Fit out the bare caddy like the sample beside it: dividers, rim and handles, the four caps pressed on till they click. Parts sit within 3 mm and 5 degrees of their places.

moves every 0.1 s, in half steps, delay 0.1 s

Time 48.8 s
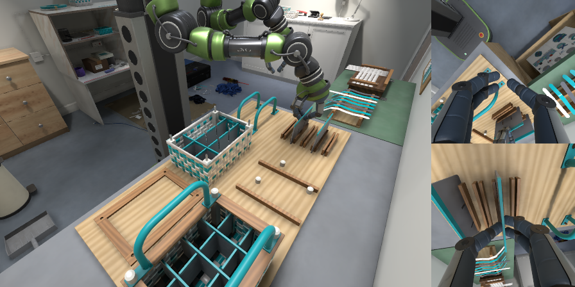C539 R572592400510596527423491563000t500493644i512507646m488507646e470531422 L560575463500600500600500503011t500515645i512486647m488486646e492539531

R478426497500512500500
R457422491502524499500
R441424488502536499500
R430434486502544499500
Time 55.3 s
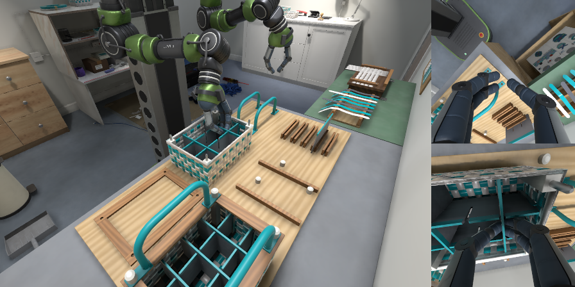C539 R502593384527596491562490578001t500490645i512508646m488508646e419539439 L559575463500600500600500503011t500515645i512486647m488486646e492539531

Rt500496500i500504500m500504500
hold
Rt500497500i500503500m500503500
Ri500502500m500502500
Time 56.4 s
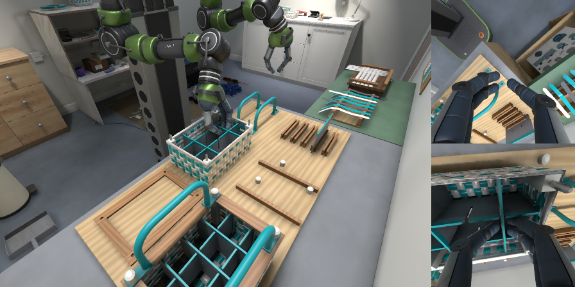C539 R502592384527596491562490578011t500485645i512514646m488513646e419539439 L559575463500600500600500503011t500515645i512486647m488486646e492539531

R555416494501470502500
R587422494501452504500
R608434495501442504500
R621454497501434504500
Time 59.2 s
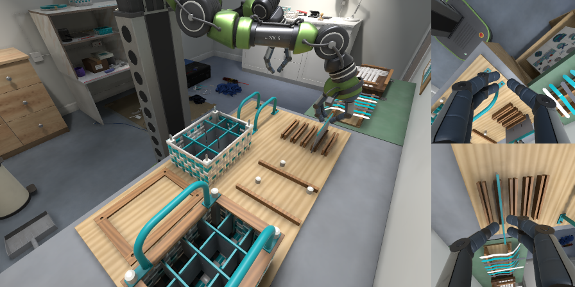C539 R586590389506597521423491563012t500485645i512514646m488513646e487519415 L559575463500600500600500503011t500515645i512486647m488486646e492539531

R498524501
hold
hold
hold
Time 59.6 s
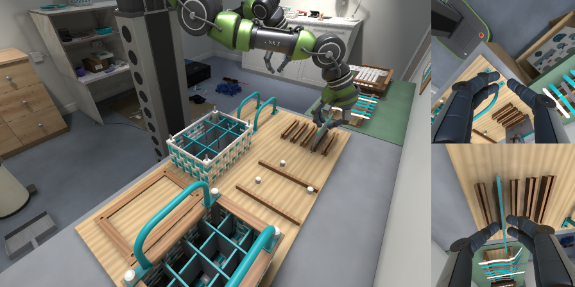C539 R586593389506597521423491563012t500485645i512514646m488513646e488518415 L559575463500600500600500503011t500515645i512486647m488486646e492539531

Rt500503500i500496500m500497500
Rt500504500m500496500
Ri500496500
Rt500504500i500495500m500496500
Rt500504500i500495500m500496500
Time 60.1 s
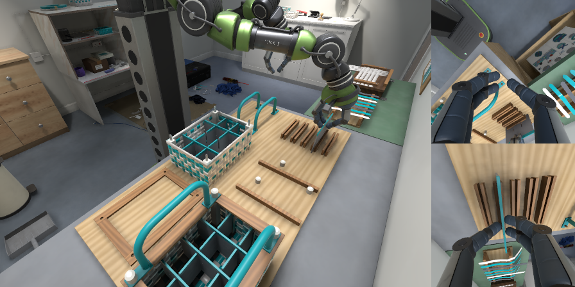C539 R586593389506597521423491563005t500489645i512510646m488510646e488518415 L559575463500600500600500503011t500515645i512486647m488486646e492539531

Rt500504500m500496500
R496496499t500499500i500499500m500495500
R496480499t500503499i500497499m500498499
R496460499t500509495i500493496m500494496
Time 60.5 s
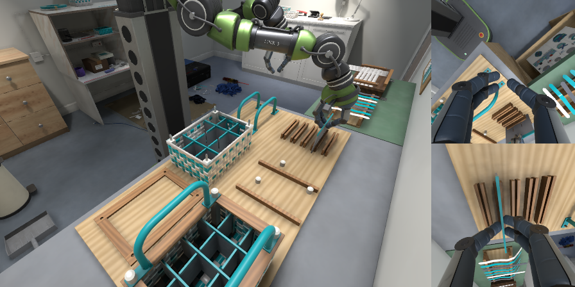C539 R585593389506597521423491563001t500489646i512508647m488507647e488518415 L559575463500600500600500503011t500515645i512486647m488486646e492539531

R487438500500504500500t500516492i500489495m500491495
R473424496502512499500t500516492i500489495m500490495
R447418493502524499500t500514493i500489495
R425418490502536499500m500489495
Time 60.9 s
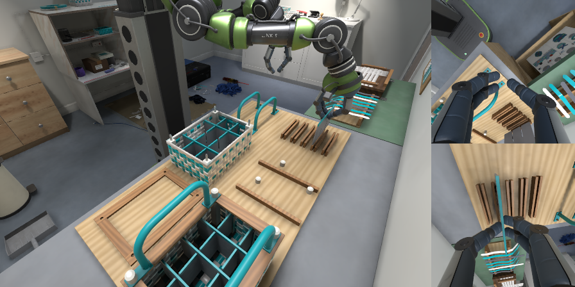C539 R582581388508597521427491568000t500492644i512507646m488507646e482523416 L560575463500600500600500503011t500515645i512486647m488486646e492539531

R407426487502542499500
R403432487502546499500
R403442487502546499500
R403446487502546499500
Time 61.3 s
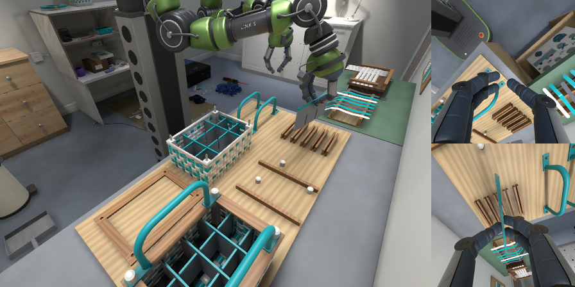C539 R568570386514597519445492583000t500492644i512507646m488507646e472529419 L559575463500600500600500503011t500515645i512486647m488486646e492539531

R403452487502546499500
R403454487502546499500
R404458486502546499500
R404462486502546499500
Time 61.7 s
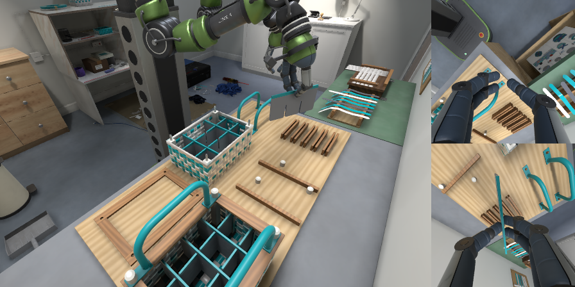C539 R549560383521597515473491596000t500492644i512507646m488507646e458535423 L559575463500600500600500503011t500515645i512486647m488486646e492539531

R404464486502546499500
R403468487502546499500
R403470487502546499500
R403474487500546500500
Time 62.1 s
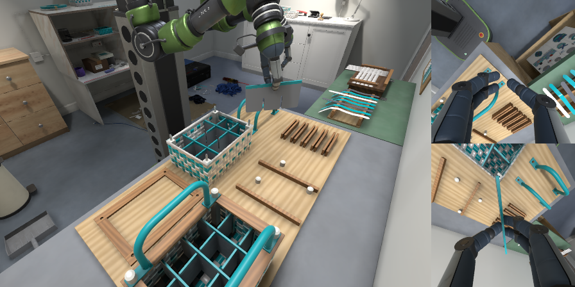C539 R534555381525596510497490599000t500492644i512507646m488507646e451537425 L559575463500600500600500503011t500515645i512486647m488486646e492539531

R405478488499546498500
R405484488499546498500
R405488488501548497500
R405494488500546500500
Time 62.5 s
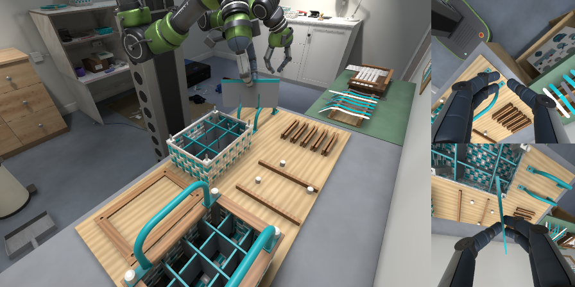C539 R518551378529596502525490596000t500492644i512507646m488507646e441539428 L559575463500600500600500503011t500515645i512486647m488486646e492539531

R404504486500546500500
R407518487500544500500
R414540489499542498500
R430560492499534498500
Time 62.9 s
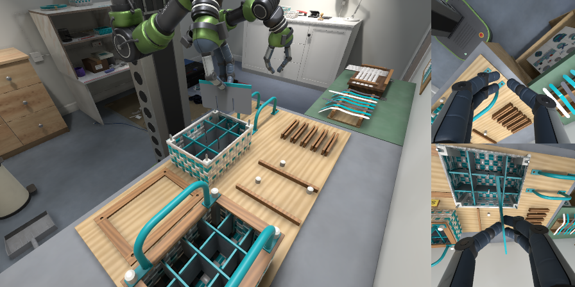C539 R501552375529595495551489586000t500492644i512507646m488507646e432540433 L559575463500600500600500503011t500515645i512486647m488486646e492539531

R454564495500522500500
R477556500
R492538501498504501500
R498522501
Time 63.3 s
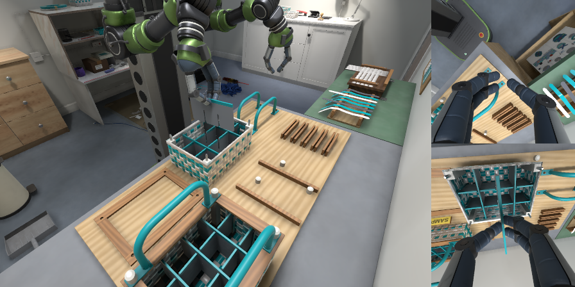C539 R493564374529595491561489578000t500492644i512507646m488507646e422539440 L559575463500600500600500503011t500515645i512486647m488486646e492539531

R498510501
R498504501500500500500
hold
R499498503
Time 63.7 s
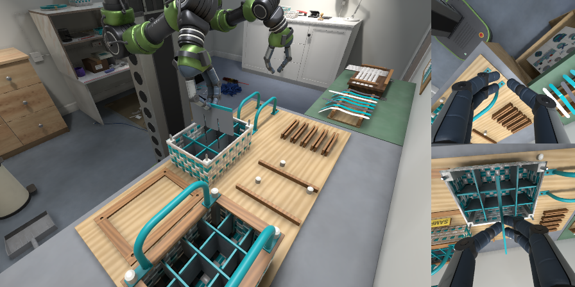C539 R493565374529595490562489578000t500492644i512507646m488507646e422539440 L559575463500600500600500503011t500515645i512486647m488486646e492539531

hold
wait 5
R499502504501502502500
R500506506
R500514506
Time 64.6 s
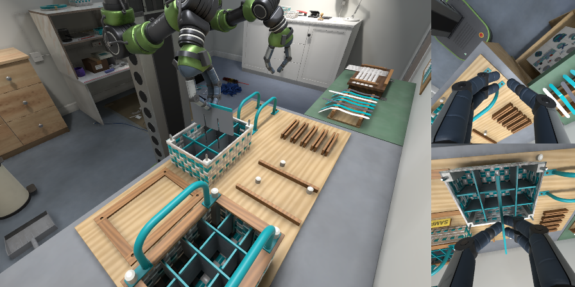C539 R494566374528595490562490578000t500492644i512507646m488507646e422539440 L559575463500600500600500503011t500515645i512486647m488486646e492539531

R499520504
R498522505
R494518506
R492510507
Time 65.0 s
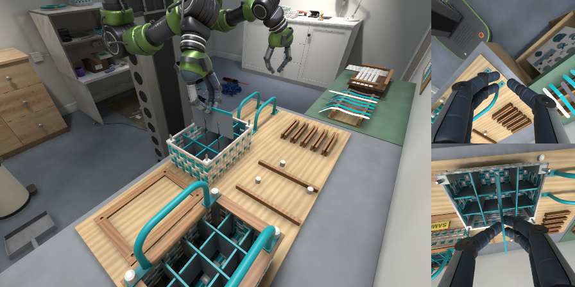C539 R494569375528596490562490577000t500492644i512507646m488507646e421539440 L559575463500600500600500503011t500515645i512486647m488486646e492539531

R492504507
R495502504501500502500
R498502501504500505500
R503506497505500509500
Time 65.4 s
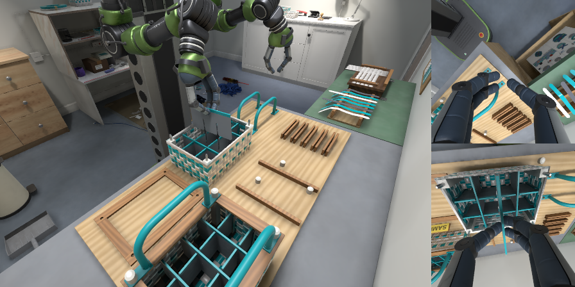C539 R493570376527596491562490577000t500492644i512507646m488507646e420539441 L559575463500600500600500503011t500515645i512486647m488486646e492539531

R505508496507500508500
R505514496507500508500
R503518497
R502526499
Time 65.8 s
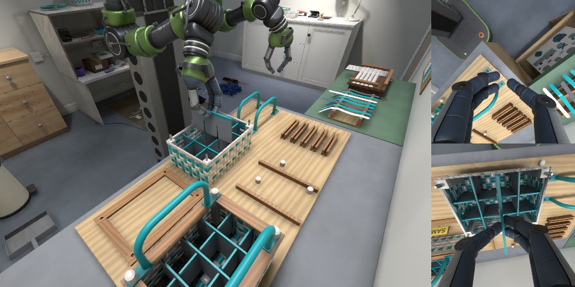C539 R494573375522597495563490577000t500492644i512507646m488507646e424540438 L559575463500600500600500503011t500515645i512486647m488486646e492539531

R500532500501500502500
R500542500
R500550500
R499558503
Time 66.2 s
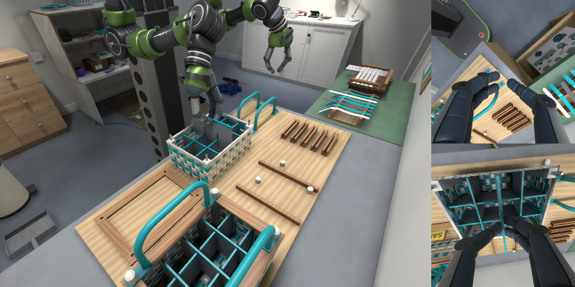C539 R494580375521598495563490577000t500492644i512507646m488507646e423540439 L559575463500600500600500503011t500515645i512486647m488486646e492539531

R499560503
R499554503
R498546501
R498532501
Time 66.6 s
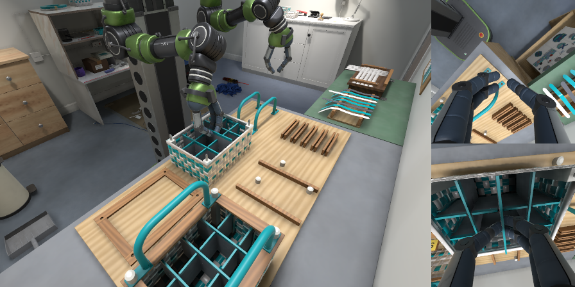C539 R494589375521598495563490577000t500492644i512507646m488507646e422539439 L559575463500600500600500503011t500515645i512486647m488486646e492539531

R498520501
hold
hold
hold
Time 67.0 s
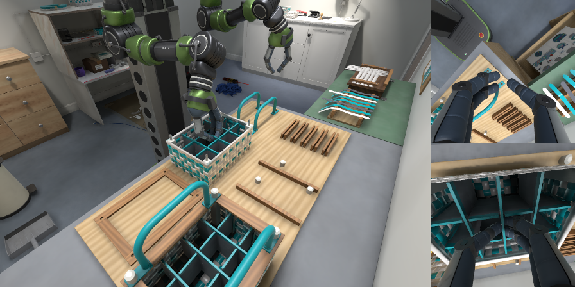C539 R494593375521598495563490577000t500492644i512507646m488507646e422539440 L559575463500600500600500503011t500515645i512486647m488486646e492539531

hold
Rt500506498i500494498m500494498
Rt500499500i500499500m500499500
Rt500498500i500502500m500502500
Rt500498500i500503500m500503500
Rt500497500i500504500m500504500
Rt500492500i500509500m500508500
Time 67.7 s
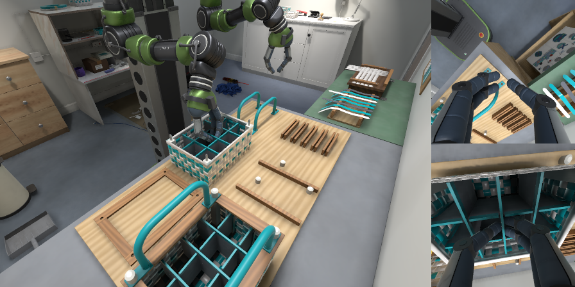C539 R494593375521598495563490577003t500489645i512509646m488510646e422539440 L559575463500600500600500503011t500515645i512486647m488486646e492539531

Rt500486500i500515500m500515500
Rt500487500i500514500
hold
hold
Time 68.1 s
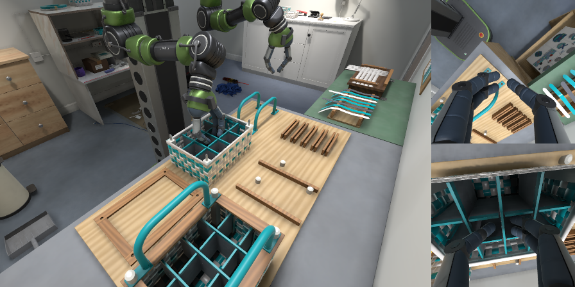C539 R494593375521598495563490577028t500477645i512522646m488522646e422539440 L559575463500600500600500503011t500515645i512486647m488486646e492539531

hold
hold
hold
hold
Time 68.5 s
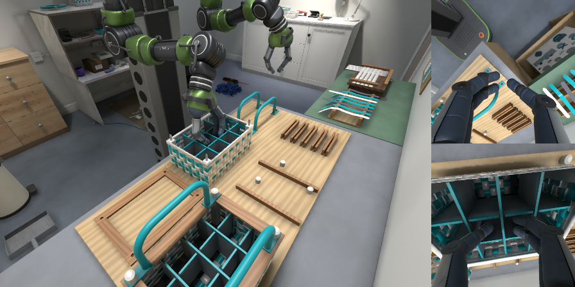C539 R494593375521598495563490577033t500474645i512525646m488525646e422539440 L559575463500600500600500503011t500515645i512486647m488486646e492539531

R498484501
R496460501
R487438486
R468428462499498504500
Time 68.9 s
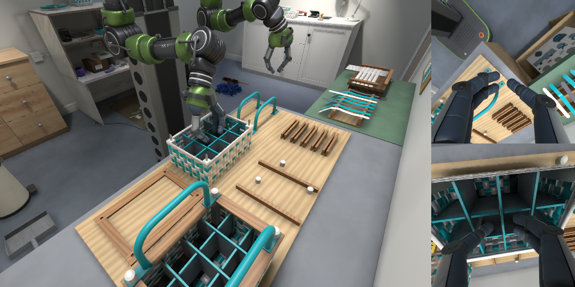C539 R494589374521598495563490577033t500474645i512525646m488525646e422539440 L559575463500600500600500503011t500515645i512486647m488486646e492539531

R448436435501498508500
R430452414501500510500
R420474401504500511500
R414492396506502513500
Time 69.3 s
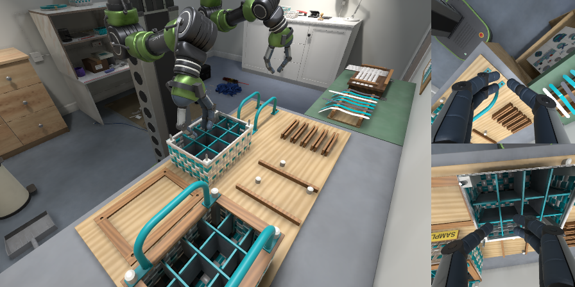C539 R485579363517598496563492577034t500474645i512525646m488525646e426540439 L559575463500600500600500503011t500515645i512486647m488486646e492539531

R413506394508502512500
R413514394508502512500
R414522396506502513500
R415528398506502511500
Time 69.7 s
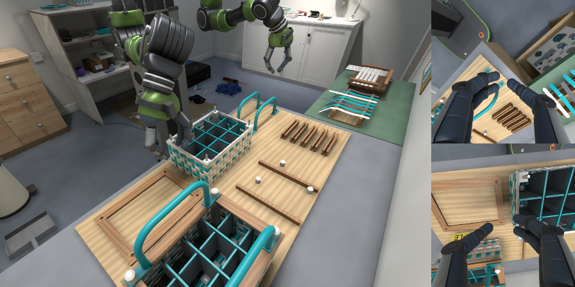C539 R470579344510599501564492576034t500474645i512525646m488525646e432540431 L559575463500600500600500503011t500515645i512486647m488486646e492539531

R416534397506504511500
R417538399503502509500
R418544401501502508500
R416550404496500508500
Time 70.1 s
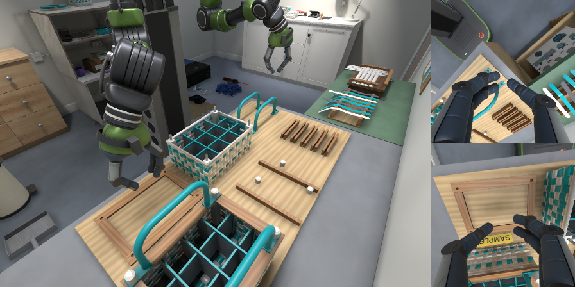C539 R453587323504600505566493575034t500474645i512525646m488525646e436538416 L559575463500600500600500503011t500515645i512486647m488486646e492539531

R422554413494498506500
R430558425491498505500
R448556446491498505500
R471550470
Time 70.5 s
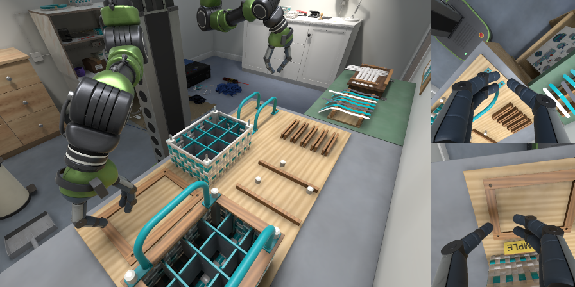C539 R441595310501600503565497576034t500474645i512525646m488525646e436536408 L559575463500600500600500503011t500515645i512486647m488486646e492539531

R490540489
R497526499
hold
R499504503
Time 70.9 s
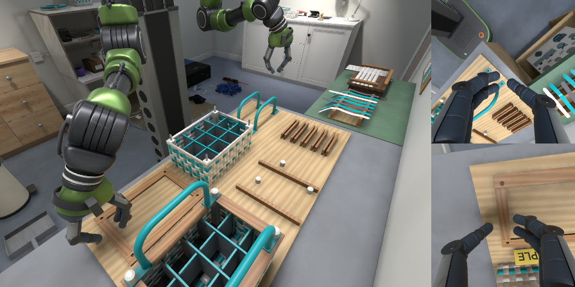C539 R439602307500600501565500576034t500474645i512525646m488525646e436535405 L559575463500600500600500503011t500515645i512486647m488486646e492539531

hold
hold
R501500502
hold
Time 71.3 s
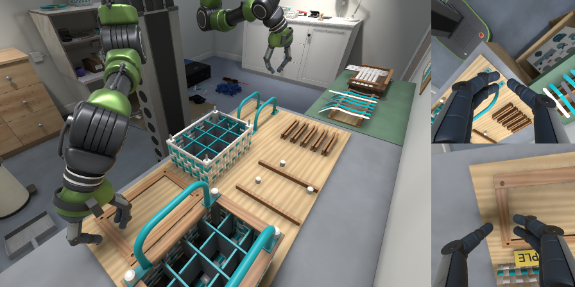C539 R439602307500600500565500576034t500474645i512525646m488525646e436535405 L559575463500600500600500503011t500515645i512486647m488486646e492539531

hold
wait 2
R499514504
R498530507498500501500
R498536505
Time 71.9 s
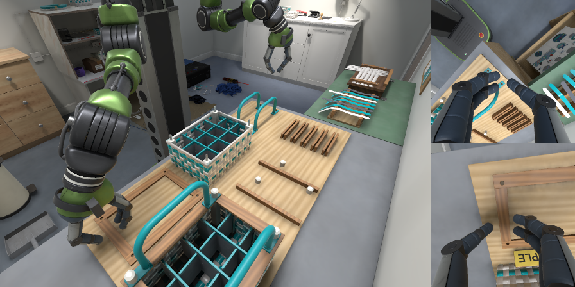C539 R439603307500600500565500576034t500474645i512525646m488525646e436535405 L559575463500600500600500503011t500515645i512486647m488486646e492539531

R496528501
R494514494
R487504486
R473498471
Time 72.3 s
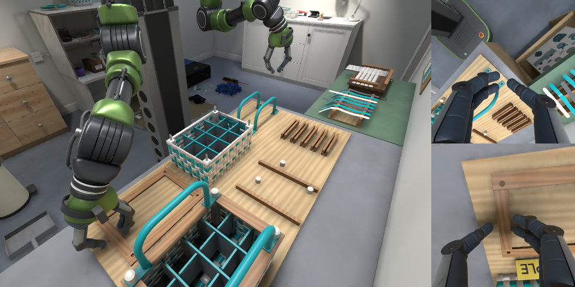C539 R438609307499600500565500576034t500474645i512525646m488525646e436535404 L559575463500600500600500503011t500515645i512486647m488486646e492539531

R460496457
R452498445499498498500
R448498440
R451498443
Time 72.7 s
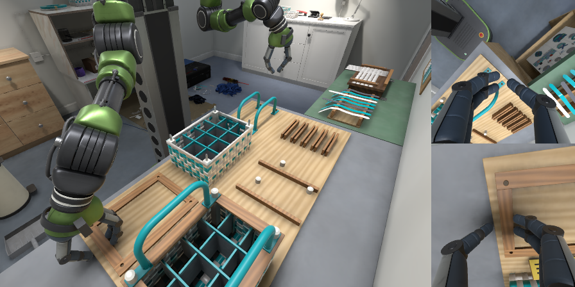C539 R433609300500600500565500576034t500474645i512525646m488525646e435532397 L559575463500600500600500503011t500515645i512486647m488486646e492539531

R456496452498498501500
R470498468
R484500484
R496506499
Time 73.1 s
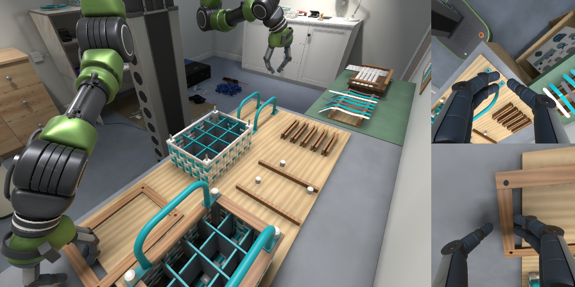C539 R425609290500600500564500577034t500474645i512525646m488525646e432527386 L559575463500600500600500503011t500515645i512486647m488486646e492539531

R502508506
R504506507
hold
R501500504
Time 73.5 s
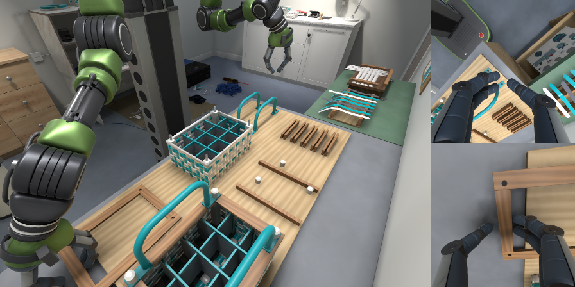C539 R425610290500600499564500577034t500474645i512525646m488525646e433527386 L559575463500600500600500503011t500515645i512486647m488486646e492539531

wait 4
R501496502
hold
hold
Rt500504500i500495500m500496500
hold
hold
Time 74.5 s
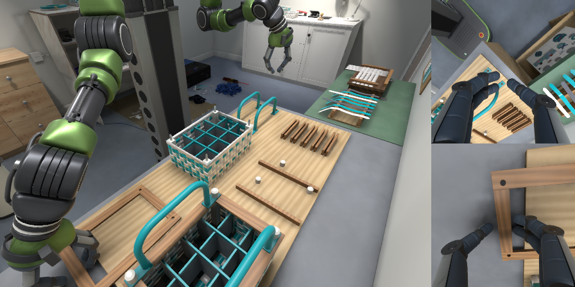C539 R425611291500600499564500577033t500475645i512525646m488524646e433527387 L559575463500600500600500503011t500515645i512486647m488486646e492539531

Rt500503500i500495500m500496500
Rt500503501i500495500m500496501
Rt500503501i500495500
Rt500504500i500495500m500496500
